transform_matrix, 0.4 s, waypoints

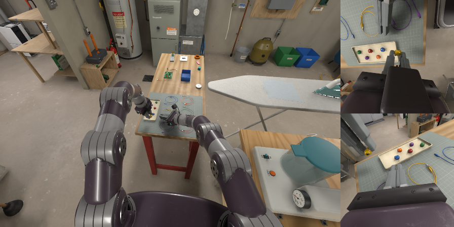R 646 146 34, 39 83 -40, 91 -42 3, 5. L 608 222 81, 14 -20 -97, -92 33 -20, 18. Camera 23 11 792, 65 8 -75, 13 -99 0
right matrix: 0.147 0.908 0.393 0.646 0.376 -0.419 0.827 0.146 0.915 0.026 -0.403 0.034; gripper: 0.005
left matrix: -0.361 -0.922 0.142 0.608 -0.922 0.330 -0.203 0.222 0.140 -0.204 -0.969 0.081; gripper: 0.018

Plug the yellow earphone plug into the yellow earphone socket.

right matrix: 0.008 0.914 0.406 0.612 0.429 -0.369 0.824 0.151 0.903 0.167 -0.395 0.074; gripper: 0.000
left matrix: -0.361 -0.922 0.143 0.608 -0.922 0.329 -0.203 0.222 0.140 -0.205 -0.969 0.081; gripper: 0.000
